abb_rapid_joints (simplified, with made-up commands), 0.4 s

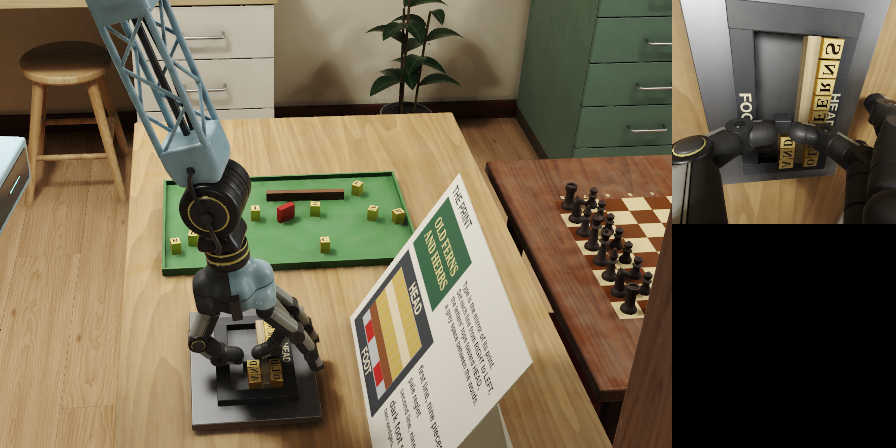R joints 17 29 7 131 -5 12 -16, 566 -85 34, 14 2 -99, 98 17 14, 10, tips 0 -19 158, 30 95 177, 0 15 161, -30 94 176. Torso joints 513. Camera 698 -1245 1030, -1 84 -55, 100 3 3
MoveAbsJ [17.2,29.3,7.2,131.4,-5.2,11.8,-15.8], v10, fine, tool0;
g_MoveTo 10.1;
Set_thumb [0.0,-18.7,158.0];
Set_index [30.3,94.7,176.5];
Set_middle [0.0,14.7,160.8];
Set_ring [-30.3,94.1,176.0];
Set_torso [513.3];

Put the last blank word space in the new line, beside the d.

g_MoveTo 15.9;
Set_thumb [0.0,-22.3,158.0];
Set_index [30.3,95.6,176.1];
Set_middle [0.0,18.5,160.7];
Set_ring [-30.3,95.2,175.5];
